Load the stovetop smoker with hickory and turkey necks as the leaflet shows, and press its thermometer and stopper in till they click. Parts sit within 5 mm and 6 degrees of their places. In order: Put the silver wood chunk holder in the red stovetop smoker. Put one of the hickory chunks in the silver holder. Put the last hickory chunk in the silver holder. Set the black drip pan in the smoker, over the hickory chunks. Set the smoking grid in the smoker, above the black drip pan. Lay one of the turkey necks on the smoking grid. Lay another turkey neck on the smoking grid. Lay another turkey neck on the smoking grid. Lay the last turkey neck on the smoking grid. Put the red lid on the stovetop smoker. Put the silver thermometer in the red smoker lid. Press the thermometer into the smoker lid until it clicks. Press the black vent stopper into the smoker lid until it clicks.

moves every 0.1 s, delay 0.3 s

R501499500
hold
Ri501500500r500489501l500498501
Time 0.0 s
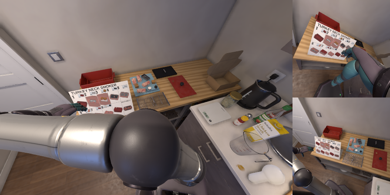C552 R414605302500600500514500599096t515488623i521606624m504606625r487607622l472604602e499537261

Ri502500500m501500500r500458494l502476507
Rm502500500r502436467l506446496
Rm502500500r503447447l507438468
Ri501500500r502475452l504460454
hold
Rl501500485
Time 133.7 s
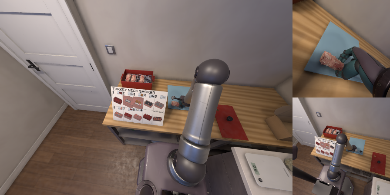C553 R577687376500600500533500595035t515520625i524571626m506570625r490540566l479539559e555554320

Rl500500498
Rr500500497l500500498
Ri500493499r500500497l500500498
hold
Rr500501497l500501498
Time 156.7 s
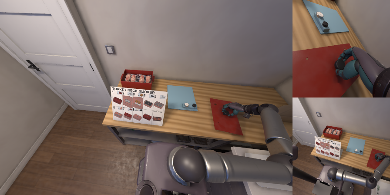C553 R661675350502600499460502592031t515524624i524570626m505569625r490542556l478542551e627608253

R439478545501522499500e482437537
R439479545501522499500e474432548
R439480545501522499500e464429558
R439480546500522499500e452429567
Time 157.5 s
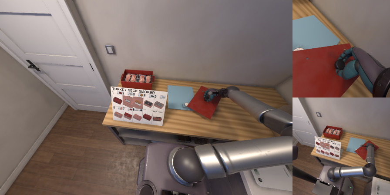C553 R626664378504600498505502600031t515524624i524570626m505569625r490542556l478542551e616573272

R440478546501523498500
R440478546500523499500
R439478546500523499500e446497548
R440479546500523499500
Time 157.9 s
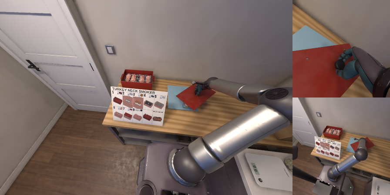C553 R608659391505600496528503596031t515524624i524570626m505569625r490542556l478542551e596556293

R440480546500522498500
R440480546499522498500
R440480546499522499500
R440480545499522499500e455532546
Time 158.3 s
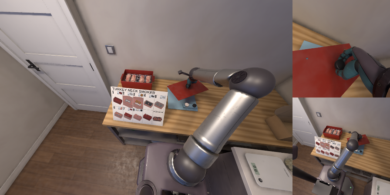C553 R590654406505600494550502586031t515524624i524570626m505569625r490542556l478542551e578553308

R442481544499522499500e455539545
R445482541499521499500
R454484534500517499500
R464487526500513499500
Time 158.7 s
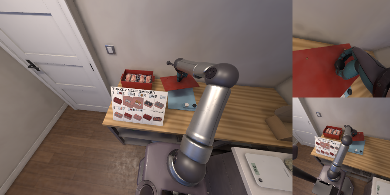C553 R573649420505600492569503572031t515524624i524570626m505569625r490542556l478542551e565559322

R478490516500508500500
R489493507500505500500
hold
hold
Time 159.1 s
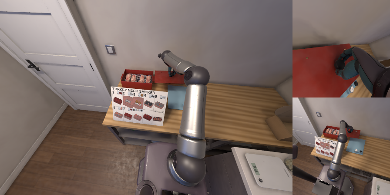C553 R558645432504599490582502558031t515524624i524570626m505568625r490542556l478542551e552571333

hold
R501496499
hold
hold
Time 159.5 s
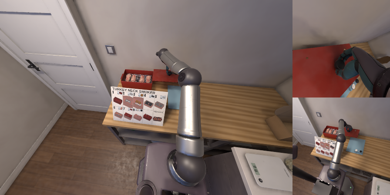C553 R554644434504599490584502554031t515524624i524570626m505568625r490542556l478542551e549575336

hold
B500506500
B500516500
B500529500
R496497499 B501540500
B501550500
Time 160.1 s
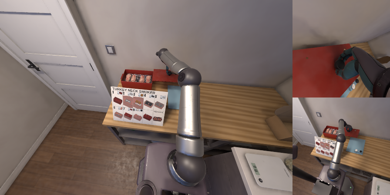C553 R554644434504599490584502554030t515524624i524570626m505568625r490542556l478542551e548575336

B501558500
B500563500
B500566501
B501567501
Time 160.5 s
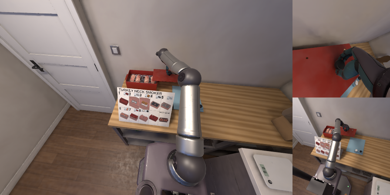C553 R554644434504599490584502554030t515524624i524570626m505568625r490542556l478542551e548575336

Rt502537485i496478493m501483493r500501500 B501566500
B501562500
B500556500
B501548500
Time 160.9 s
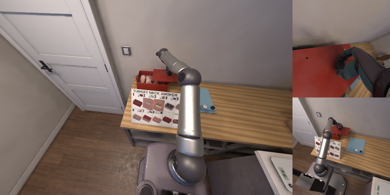C553 R554644434504599490584502554031t515524624i524570626m505568625r490542556l478542551e548575336

B500539500
B500528500
B500517500
hold
